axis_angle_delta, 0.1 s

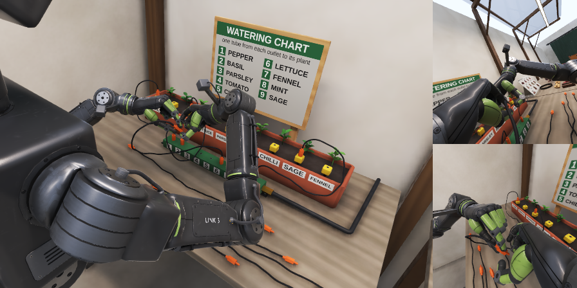R 458 22 203, -50 43 -75, 66 75 -1, 27, tips 16 18 107, 16 76 107, 6 43 74, -10 41 65, -22 40 58. L 452 28 223, 22 -75 -62, -42 50 -76, 1, tips 18 -36 124, 16 -58 126, 6 -45 63, -10 -43 55, -22 -42 50. Base. Camera -97 -470 664, 70 45 -56, 58 -81 8

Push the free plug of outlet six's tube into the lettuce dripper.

right position: 0.6 -0.6 -0.4; gripper: 2.7; thumb: 0.0 0.0 0.0; index: 0.0 0.0 0.0; middle: 0.0 0.0 0.0; ring: 0.0 0.0 0.1; little: 0.0 0.0 0.2
left position: 0.1 0.0 0.0; gripper: 0.0; thumb: 0.2 -1.9 -0.7; index: 0.3 1.9 -0.8; middle: 0.0 0.1 0.1; ring: 0.0 0.1 0.0; little: 0.0 0.0 0.0
base: 0.0 0.0 0.0
